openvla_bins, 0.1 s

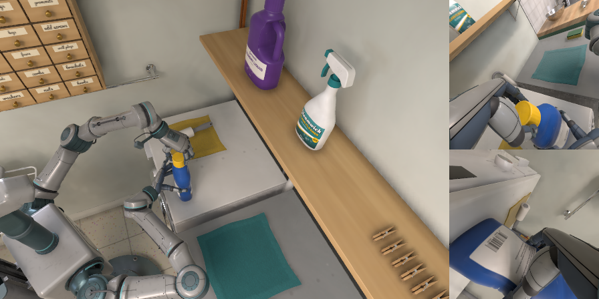R -180 114 1083, 93 -13 34, -31 -76 56, 93, tips 16 -17 120, 21 93 122, 4 93 124, -12 97 120, -32 123 77. L -166 38 961, -5 60 80, -98 -18 7, 42, tips 16 -16 122, 22 -72 123, 4 -73 123, -13 -65 120, -28 -67 108. Camera 1056, 5 -60 -80

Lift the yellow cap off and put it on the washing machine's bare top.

128 128 128 128 128 128 220 128 128 128 128 128 128 128 128 128 128 128 128 128 128 128 128 128 128 129 113 107 73 128 130 128 128 127 128 128 127 128 128 128 128 128 128 128
